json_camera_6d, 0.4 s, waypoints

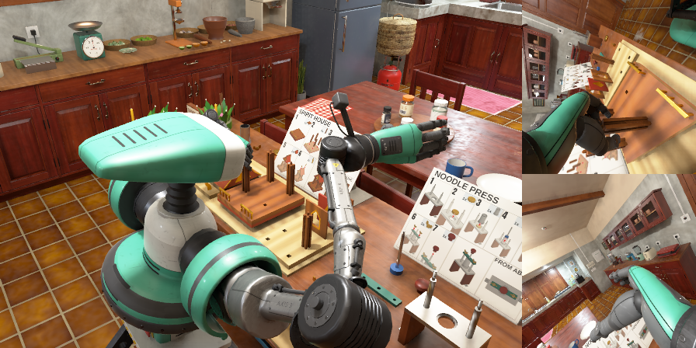R 319 -96 930, 52 -25 82, 84 -2 -54, 96, tips 15 -12 123, 21 106 124, 4 106 125, -13 107 122, -28 104 102. L -59 -31 1654, 40 59 70, -61 -40 68, 22, tips 15 -21 124, 15 -73 125, 7 -43 71, -10 -40 63, -22 -39 56. Base. Camera 986, 0 -86 -51
{"right": {"position": [0.319, -0.096, 0.930], "rotation": [-0.153, -0.968, -0.197, 0.843, -0.024, -0.537], "gripper": 0.096, "thumb": [0.015, -0.012, 0.123], "index": [0.021, 0.106, 0.124], "middle": [0.004, 0.106, 0.125], "ring": [-0.013, 0.107, 0.122], "little": [-0.028, 0.104, 0.102]}, "left": {"position": [-0.059, -0.031, 1.654], "rotation": [-0.688, 0.698, -0.199, -0.608, -0.405, 0.683], "gripper": 0.022, "thumb": [0.015, -0.021, 0.124], "index": [0.015, -0.073, 0.125], "middle": [0.007, -0.043, 0.071], "ring": [-0.010, -0.040, 0.063], "little": [-0.022, -0.039, 0.056]}, "base": [0.000, 0.000, 0.000]}

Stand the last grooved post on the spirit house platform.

{"right": {"position": [0.319, -0.096, 0.930], "rotation": [-0.156, -0.967, -0.199, 0.841, -0.025, -0.541], "gripper": 0.096, "thumb": [0.015, -0.012, 0.123], "index": [0.021, 0.106, 0.124], "middle": [0.004, 0.106, 0.125], "ring": [-0.013, 0.107, 0.122], "little": [-0.028, 0.104, 0.102]}, "left": {"position": [-0.060, -0.066, 1.620], "rotation": [-0.688, 0.696, -0.205, -0.611, -0.404, 0.681], "gripper": 0.022, "thumb": [0.015, -0.021, 0.124], "index": [0.015, -0.073, 0.125], "middle": [0.006, -0.043, 0.074], "ring": [-0.010, -0.041, 0.065], "little": [-0.021, -0.039, 0.059]}, "base": [0.000, 0.000, 0.000]}
